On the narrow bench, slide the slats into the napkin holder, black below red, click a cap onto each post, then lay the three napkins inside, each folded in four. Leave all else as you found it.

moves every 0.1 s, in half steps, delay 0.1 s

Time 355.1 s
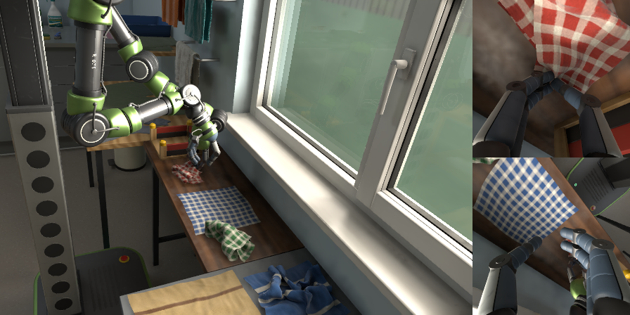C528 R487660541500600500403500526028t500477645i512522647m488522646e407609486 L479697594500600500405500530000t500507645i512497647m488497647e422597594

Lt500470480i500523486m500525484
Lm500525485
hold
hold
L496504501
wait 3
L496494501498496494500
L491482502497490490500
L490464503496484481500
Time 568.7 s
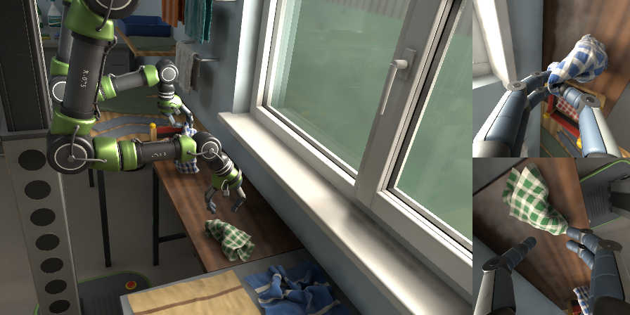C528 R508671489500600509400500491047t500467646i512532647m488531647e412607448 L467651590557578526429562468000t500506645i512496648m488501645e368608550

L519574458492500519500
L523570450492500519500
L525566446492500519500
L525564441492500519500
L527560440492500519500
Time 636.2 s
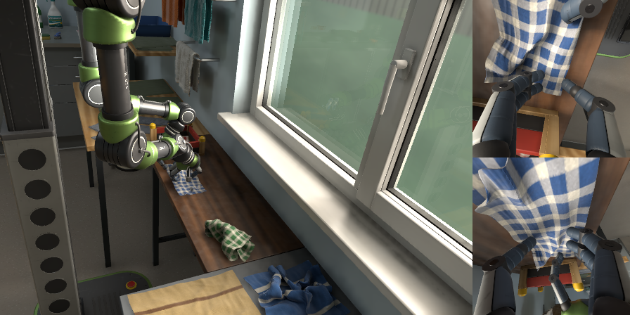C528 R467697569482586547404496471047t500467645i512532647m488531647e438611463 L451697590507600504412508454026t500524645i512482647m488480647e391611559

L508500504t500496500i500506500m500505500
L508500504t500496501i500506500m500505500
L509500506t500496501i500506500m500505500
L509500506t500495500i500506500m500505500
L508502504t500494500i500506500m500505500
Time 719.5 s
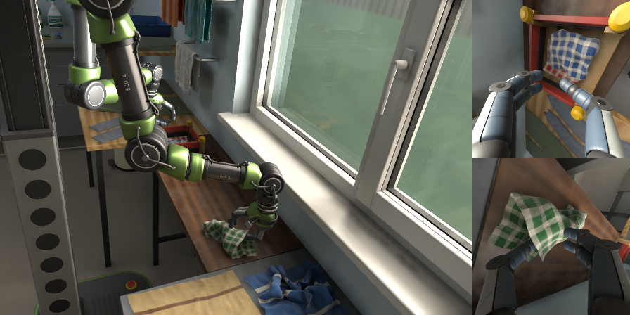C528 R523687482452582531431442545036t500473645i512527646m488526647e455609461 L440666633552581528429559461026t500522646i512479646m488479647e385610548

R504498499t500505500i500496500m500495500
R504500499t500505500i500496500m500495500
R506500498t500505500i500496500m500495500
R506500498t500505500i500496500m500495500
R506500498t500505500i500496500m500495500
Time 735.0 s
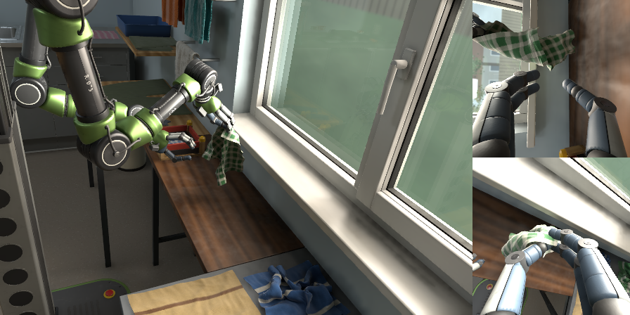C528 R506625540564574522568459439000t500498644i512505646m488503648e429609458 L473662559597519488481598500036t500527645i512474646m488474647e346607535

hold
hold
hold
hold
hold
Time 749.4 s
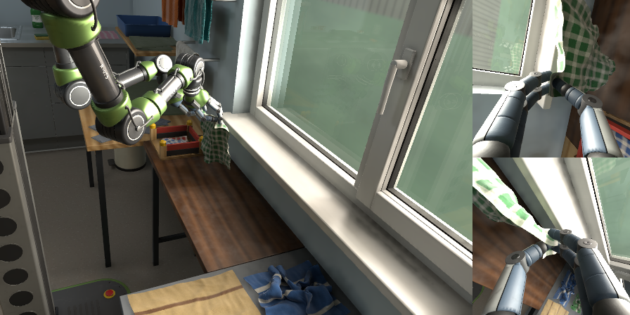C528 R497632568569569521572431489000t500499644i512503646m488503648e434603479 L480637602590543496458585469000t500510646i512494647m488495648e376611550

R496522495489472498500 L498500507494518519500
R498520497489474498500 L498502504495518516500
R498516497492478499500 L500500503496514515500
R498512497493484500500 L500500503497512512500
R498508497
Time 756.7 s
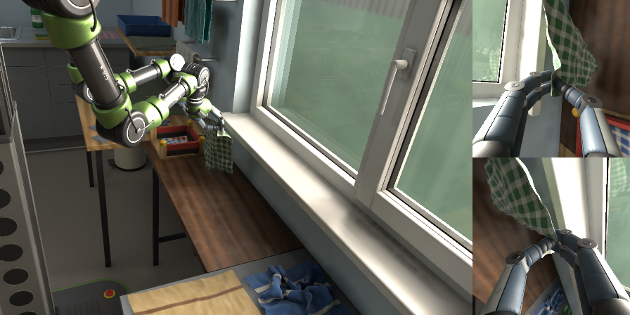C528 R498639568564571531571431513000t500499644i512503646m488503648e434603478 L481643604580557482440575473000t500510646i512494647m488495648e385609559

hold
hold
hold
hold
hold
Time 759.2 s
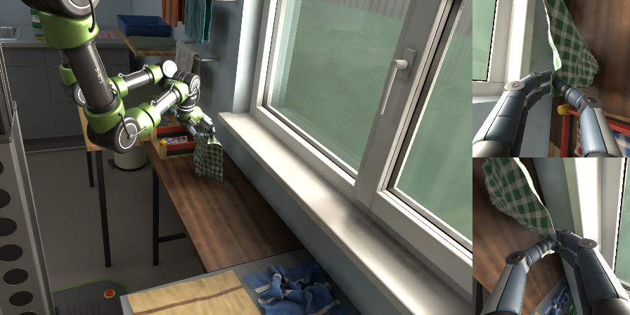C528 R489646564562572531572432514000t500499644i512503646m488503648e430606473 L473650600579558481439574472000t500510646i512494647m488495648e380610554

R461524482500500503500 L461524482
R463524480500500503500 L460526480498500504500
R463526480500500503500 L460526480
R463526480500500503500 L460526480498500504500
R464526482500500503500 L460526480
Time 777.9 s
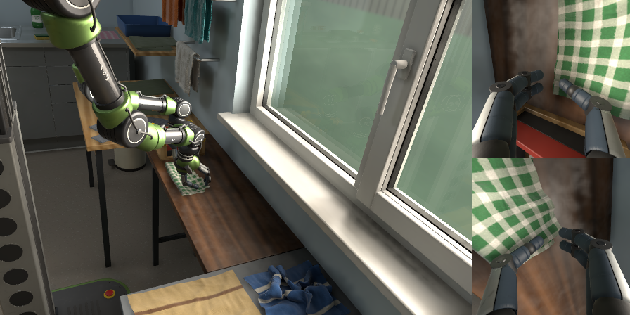C528 R485695556546586524585450518024t500479645i512520646m488520646e435603477 L470695599550587499418547467024t500521646i512480646m488480647e390608559

R496500491500502500500
R493500488500504500500
R492500486
R492498486500504500500
R492498486500504500500t500499500
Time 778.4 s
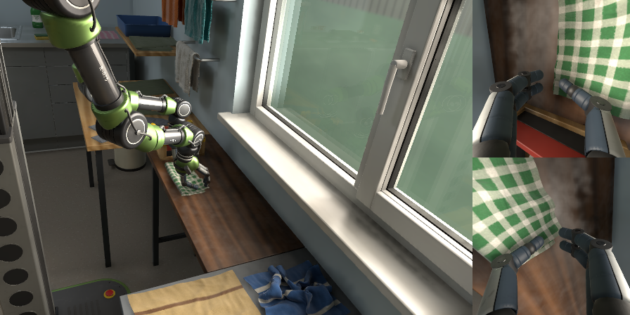C528 R485695555546586523585450516023t500480645i512520646m488520646e435604476 L470695599550587499418547467024t500521646i512480646m488480647e390608559

R492498486500504500500
R492500486500506500500
R492498486
R492500486500504500500
R493498488500504500500
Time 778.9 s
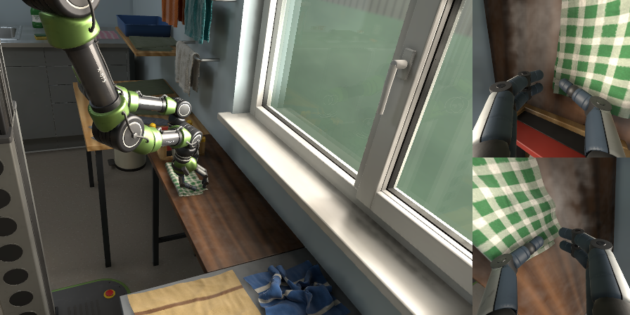C528 R483695552547586521586450513024t500479645i512520646m488520646e433605474 L470695599550587499418547467024t500521646i512480646m488480647e390608559

R494498489
Rt500499501
R496500495
R498500497
hold
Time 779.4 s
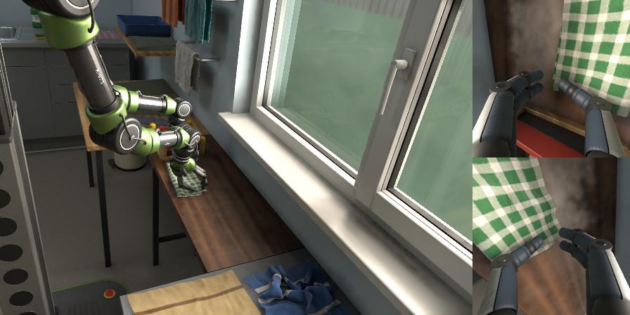C528 R482695551547586520586450512023t500479646i512520646m488520646e432606472 L470695599550587499418547467024t500521646i512480646m488480647e390608559

Rt500499500
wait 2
R502500499502500499500
R503502500t500498500
R507502502502498499500
R511502504
R512500506500496500500
R513500508t500497501
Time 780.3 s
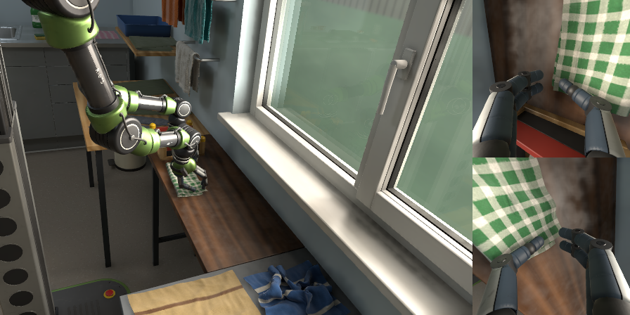C528 R483695551547586521586450512023t500480645i512520646m488520646e432605472 L470695599550587499418547467024t500521646i512480646m488480647e390608559

R513500508500496500500
R513500508500496500500
R512500506
R512500506499496498500
R510502503
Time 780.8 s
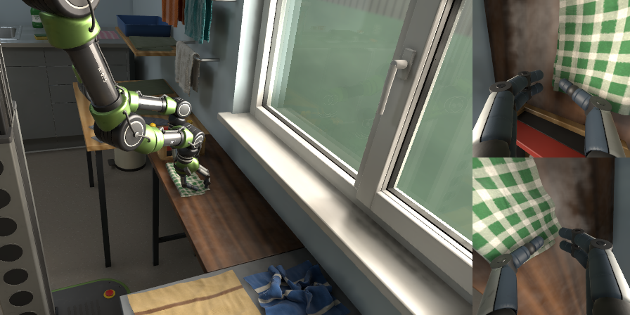C528 R486695553546586522585450514023t500479645i512520646m488520646e435604475 L470695599550587499418547467024t500521646i512480646m488480647e390608559

R508502501t500497501
R504500499502498499500
Rt500497502
R502498499
hold
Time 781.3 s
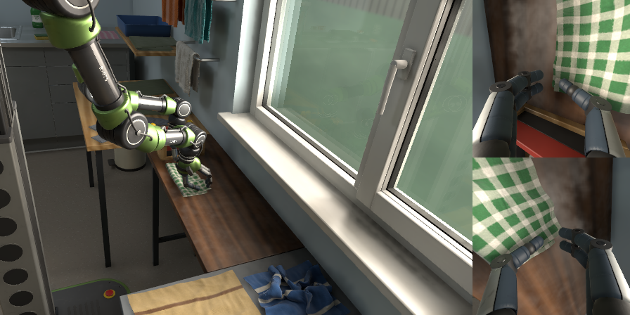C528 R487695554546586523585450516024t500479645i512520646m488520646e435604476 L470695599550587499418547467024t500521646i512480646m488480647e390608559

R500500497t500497501
R496500495500502500500
R495502494
R493502490500504500500
R492502489
R490500487500504500500
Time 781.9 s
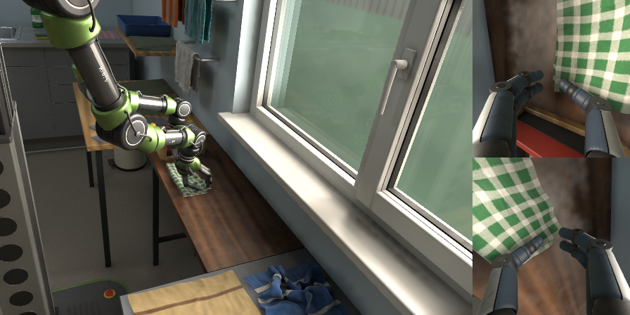C528 R487695553547585523585450515024t500479646i512520646m488520646e435604475 L470695599550587499418547467024t500521646i512480646m488480647e390608559

R492500489t500497500
R492500489500504500500
hold
R494500492
hold
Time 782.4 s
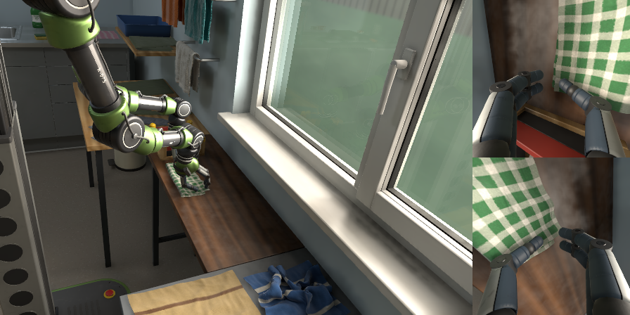C528 R485695552547585522585450513025t500478645i512520646m488520646e434605473 L470695599550587499418547467024t500521646i512480646m488480647e390608559

hold
hold
R499500498
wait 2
R499496498t500498501
R502490499
R506484501
R510480503
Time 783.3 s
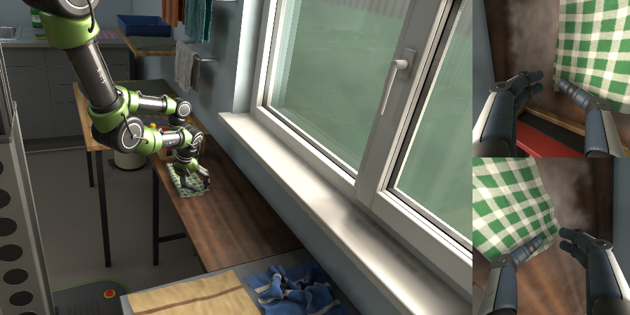C528 R485695551547586521586450513025t500478646i512520646m488520646e433605473 L470695599550587499418547467024t500521646i512480646m488480647e390608559

R516482505500498500500t500501499
R522488506t500502499
R526494508
R529498508500498500500
R529498508500496500500
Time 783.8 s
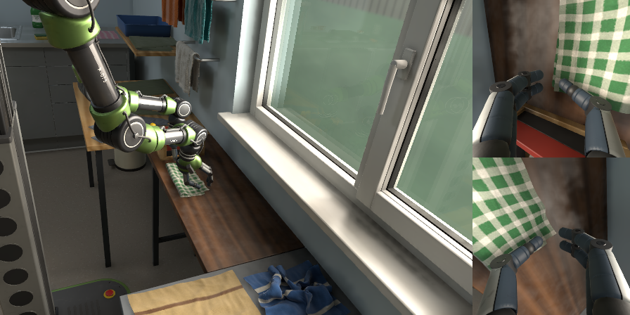C528 R488692553547586522586450514025t500478645i512520646m488520646e435604474 L470695599550587499418547467024t500521646i512480646m488480647e390608559

R529498508
R529500508500496500500
R526502508
R519508506
R515512504
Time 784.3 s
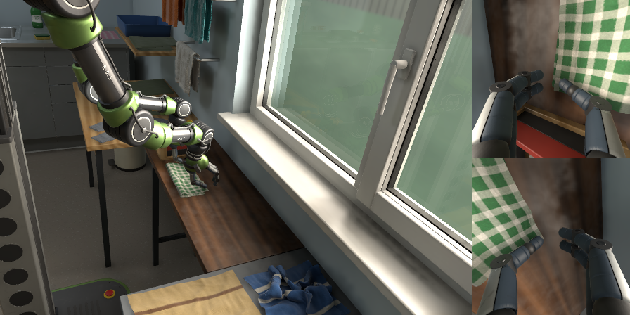C528 R494693555546586523585450516024t500479645i512520646m488520646e439602479 L470695599550587499418547467024t500521646i512480646m488480647e390608559

R507516500
R504514499
R498510497
R496504495
R492500493
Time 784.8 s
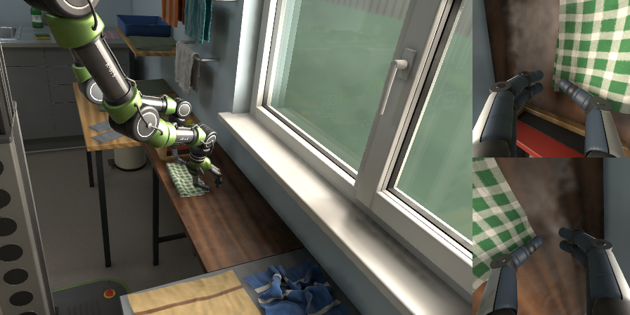C528 R496695555546586523585450516024t500479645i512520646m488520646e442600481 L470695599550587499418547467024t500521646i512480646m488480647e390608559

R490500490500502500500
R489500488
R489500488
R490498490500502500500t500499501
R490498490
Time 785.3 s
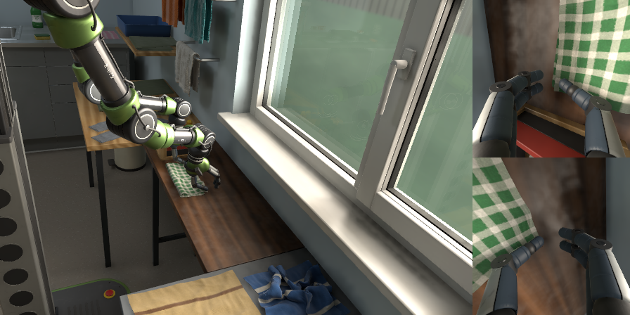C528 R495696554546586522585450515023t500480645i512520646m488520646e440601480 L470695599550587499418547467024t500521646i512480646m488480647e390608559

R490498490500504500500t500498501
R492500489
R493500490
R494500492
hold
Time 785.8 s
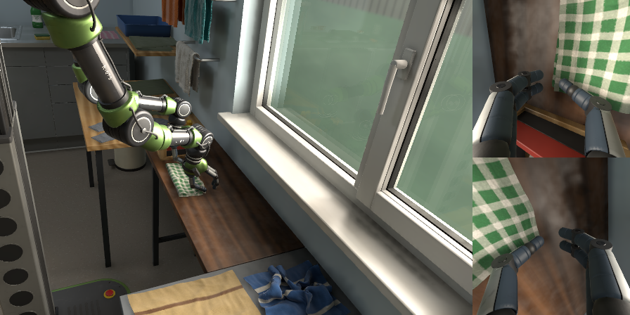C528 R493695553547586521586450514023t500480645i512520646m488520646e439602478 L470695599550587499418547467024t500521646i512480646m488480647e390608559

hold
Rt500497500
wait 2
Rt500497501
R499498498 L498496497
R499488498 L498486497
R498476497 L498476497500498500500
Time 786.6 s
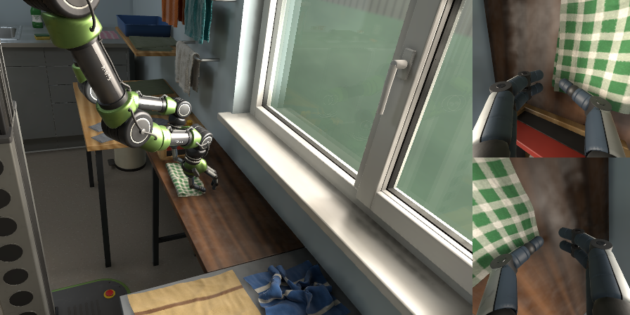C528 R493695552547586521586450513024t500479645i512520646m488520646e438603477 L470695599550587499418547467024t500521646i512480646m488480647e390608559

R497462490503492498500 L498466491501490502500
R496456481505484496500t500501500 L497462482502478506500
R494458472506476495500 L496466475502468509500
R494468469506474495500 L494476472500462510500
R496480475505480496500 L496486478499470508500
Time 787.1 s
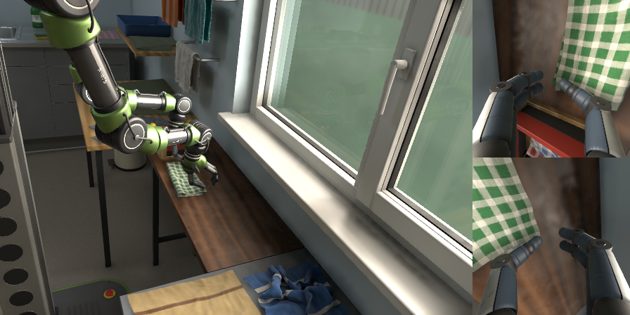C528 R492689550546585526584449518025t500478646i512520646m488520646e435605471 L470689597548588504420545460024t500521646i512480646m488480647e388609556

hold
R501494494500494497500
R499498498 L499498498
hold
R496498498500500500500
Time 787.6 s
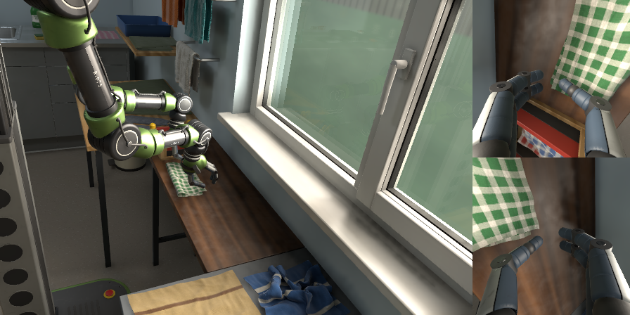C528 R492687548545583532581447525025t500478646i512520646m488520646e433607467 L470688595544590510425542450024t500521646i512480646m488480647e387609555

R498498497 L498498497500498500500t500504500i500496500m500496500
R498492487503490500500 L497494490500486503500t500513500i500488500m500487500
R498486477506480498500 L497492482498472507500t500521500i500480500m500480500
R496480468508472497500 L495488474497462510500t500520500i500480500m500480500
R495478466508468494500 L496488471497456512500
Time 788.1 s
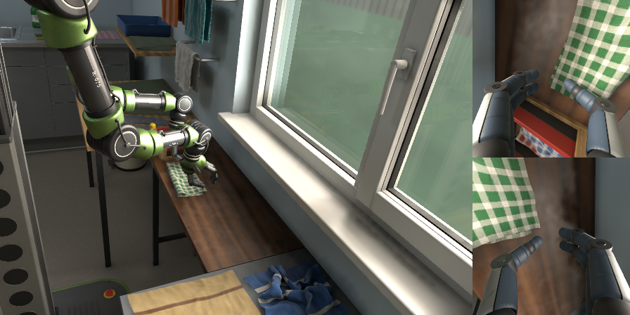C528 R492686546544583534580447528025t500478646i512520646m488520646e432608465 L469687594542590512427541445045t500532646i512470647m488470647e386609554

R494478465508468494500 L494486469497456512500
R494478465509466496500 L497486470496456511500
R494478465509466496500 L496488471494456512500
R494480465508464497500 L496490471493454510500
R494482465509462496500 L497494470491454512500
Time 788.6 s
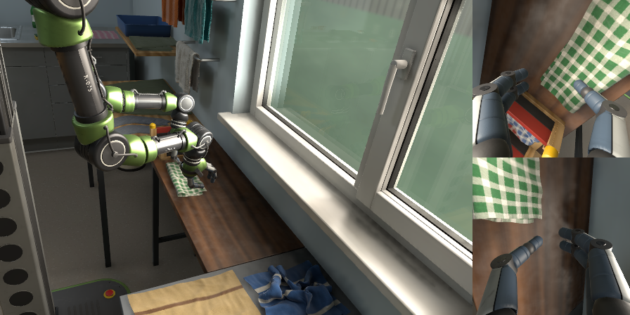C528 R491682540537579548571442541025t500478646i512520646m488520646e427610457 L468685589530593520444534425071t500545646i512456646m488457647e386609553

R494482465509458496500 L497498470490454510500
R492484463510456497500 L497502470490456510500
R494486465510456497500 L498504471490456510500
R494486465510456497500 L498504471489456508500
R492486466510454497500 L498504471489456508500
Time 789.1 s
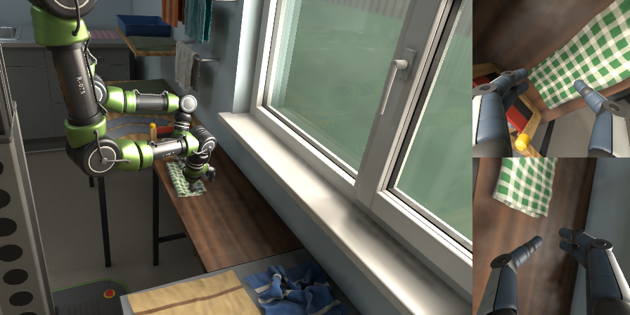C528 R489679534523575562556438555025t500478646i512520646m488520646e424610451 L468685583516596521467526409072t500545646i512456646m488456647e387609553

R493486468510454497500 L497504472486456508500
R493486468510454500500 L496504471486456508500
R493486468510454500500 L497504472486456505500
R495486466510454500500 L497504472486458505500
R495486466510454500500 L497506472485458504500
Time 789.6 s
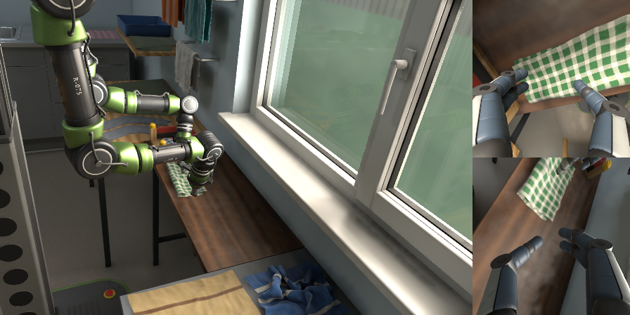C528 R488676528503570571536433565025t500478646i512520646m488520646e423610450 L467686578505599516495516401072t500545646i512456646m488456647e388609553

R493486468510454500500 L497506472485458504500
R494488469510454503500 L496508475487460502500
R494488469510454503500 L496510478488464501500
R497490470510454503500 L497514482490470500500
R497490470510454503500 L496520488489478498500
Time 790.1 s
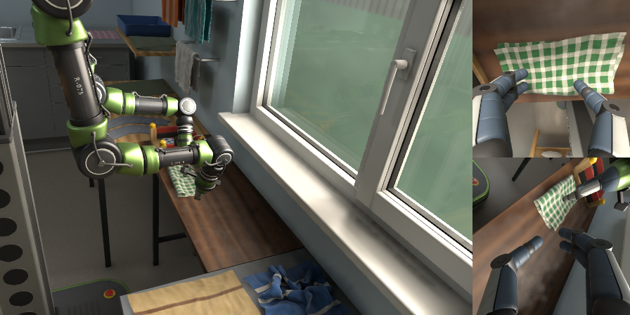C528 R487674521479565573516429568025t500478646i512520646m488520646e427610451 L467688572499600507523507403072t500545646i512456646m488456647e387609552

R498492471510458503500 L497522492490484497500
R501494474510460503500 L496524495493488498500
R502494479508468504500 L498520497495490496500
R500496483505474504500 L498516497
hold
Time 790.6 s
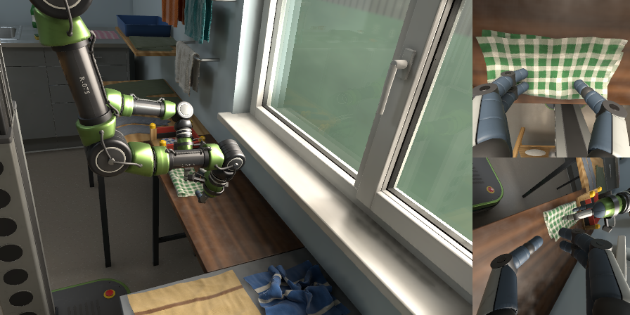C528 R486672516458560568498424565025t500478646i512520646m488520646e433609453 L467692571499600501534501406072t500545646i512456646m488456647e386609552

L499504498
hold
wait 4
R498500501
hold
hold
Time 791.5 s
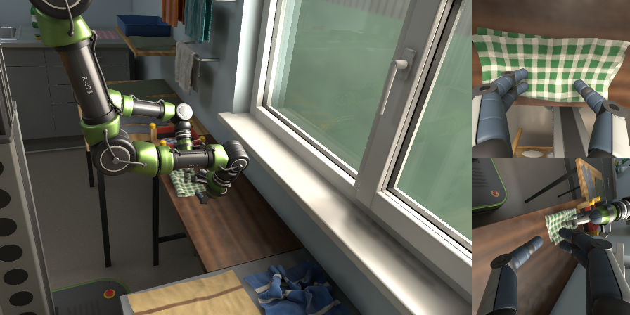C528 R486672515453558566495423564025t500478646i512520646m488520646e435609453 L467693570500600501536501407072t500545646i512456646m488456647e386609552

R498498501
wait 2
L499500498
L499504498498498501500
L499508498
L500512500
L502514499
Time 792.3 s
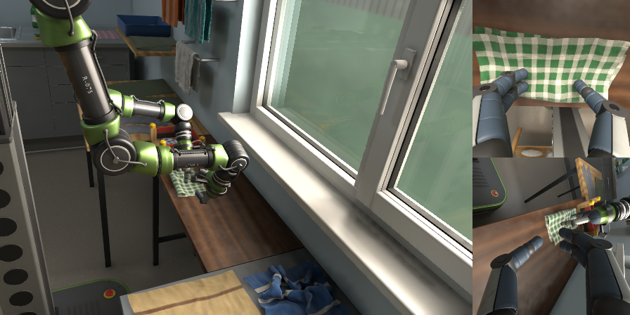C528 R486672515453558566495423564025t500478646i512520646m488520646e435609453 L467694570500600500536500407072t500545646i512456646m488456647e386609552

L502514499
L499514498
L499512498
L497512500
hold
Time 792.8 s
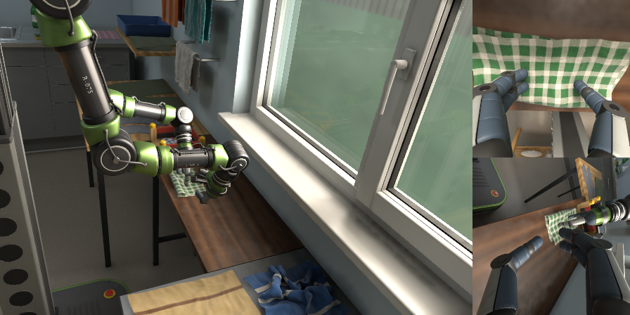C528 R486672515453558566495423564025t500478646i512520646m488520646e435609453 L467697570500600500537500407072t500545646i512456646m488456647e388609553

hold
L497504500
hold
hold
Lm500499500
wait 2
L499504498500500500500
hold
L499504498501500502500
hold
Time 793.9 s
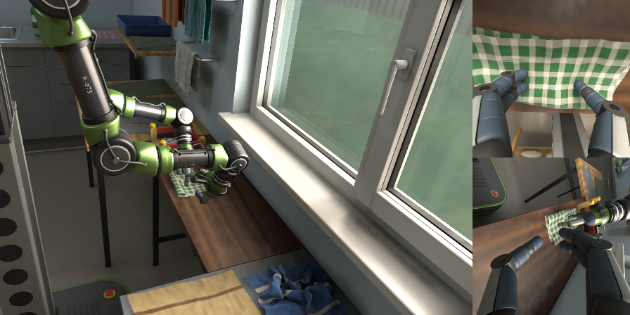C528 R486672515453558566495423564025t500478646i512520646m488520646e435609454 L467698570500600501537501407072t500545646i512456646m488456646e388609553

Li500499501
Lt500501500
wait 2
Lt500492500i500508500m500509500
Lt500488500i500512500m500512500
L497502500t500488500m500512500
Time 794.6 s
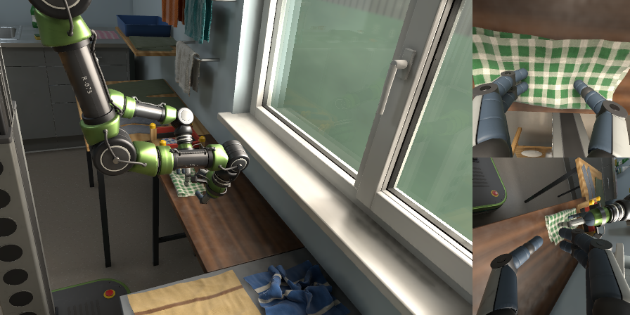C528 R486672515453558566495423564025t500478646i512520646m488520646e435609454 L467698570499600501537501407071t500544645i512456647m488457647e389609553

Lt500489500i500512500m500510500
L496504501t500488498i500509499m500509499
Lt500476492i500519495m500519495
Lt500469487i500525492m500525492
Lt500479492i500519495m500519495
